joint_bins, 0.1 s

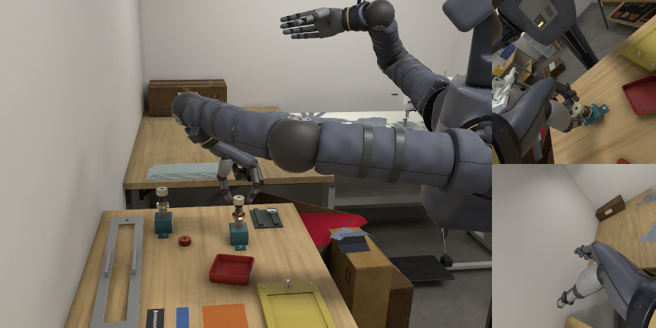R joints 120 72 -68 136 -126 97 -28, 463 -293 462, 91 37 -17, 37 -93 -4, 96, tips 15 -12 123, 21 106 124, 4 106 125, -13 107 122, -28 104 102. L joints 95 9 -94 52 128 -110 -118, 533 49 109, -1 -1 -100, 97 23 -1, 29, tips 15 -25 124, 23 -68 125, 7 -68 126, -10 -41 66, -21 -39 59. Torso joints 626. Base. Camera 345 1055 545, 16 -93 -33, -98 -17 1

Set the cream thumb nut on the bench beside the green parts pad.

128 129 128 128 128 127 128 255 128 128 128 128 128 128 128 128 128 128 128 128 128 128 128 128 127 128 127 128 128 128 75 128 128 128 128 128 128 128 128 128 128 128 128 128 128 128 128 128 128 128
